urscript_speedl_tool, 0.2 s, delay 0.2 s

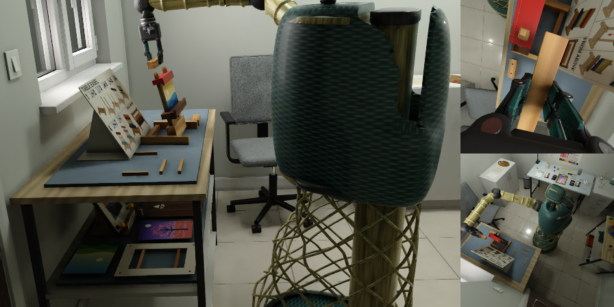R -325 264 2003, 11 99 -1, -99 11 4, 31. Base. Camera 1347, -1 33 95, 100 2 0

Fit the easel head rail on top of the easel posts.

speedl(in_tool([0.254, -0.076, -0.066, 0.16, -0.01, 0.05]), a=5)
rq_move(206)
set_base([0.000, 0.000, 0.00])
